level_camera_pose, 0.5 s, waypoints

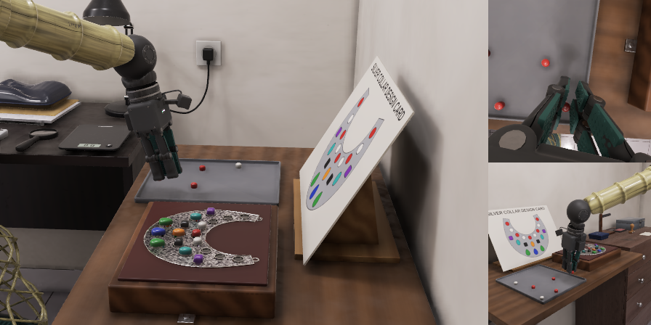R -154 477 1240, 24 97 -6, -23 0 -97, 13. Base. Camera 1380, 0 35 94, 100 -1 0
R461619560524597494477500403013 B500500500

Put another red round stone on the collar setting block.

R481607522525597497488500401008
